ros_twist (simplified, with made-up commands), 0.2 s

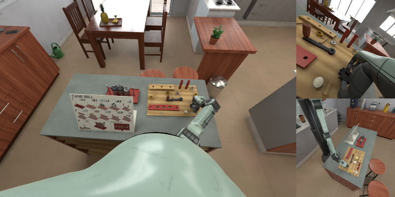R 683 -264 19, -1 7 -100, 99 10 0, 26, tips 22 25 132, 22 88 132, 8 52 78, -14 50 70. Base. Head 11 56. Camera 101 12 910, 55 11 -83, 19 -98 0

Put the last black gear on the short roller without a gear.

twist: {linear: {x: 0.001, y: 0.146, z: 0.086}, angular: {x: 0.00, y: 0.00, z: 0.06}}
gripper: {position: 0.011}
thumb: {thumb_x: 0.000, thumb_y: 0.000, thumb_z: 0.000}
index: {index_x: 0.000, index_y: 0.000, index_z: 0.000}
middle: {middle_x: 0.000, middle_y: 0.006, middle_z: -0.005}
ring: {ring_x: 0.000, ring_y: 0.004, ring_z: -0.008}
cmd_vel: {linear: {x: 0.000, y: 0.000}, angular: {z: 0.00}}
head: {pan: 0.00, tilt: 0.00}
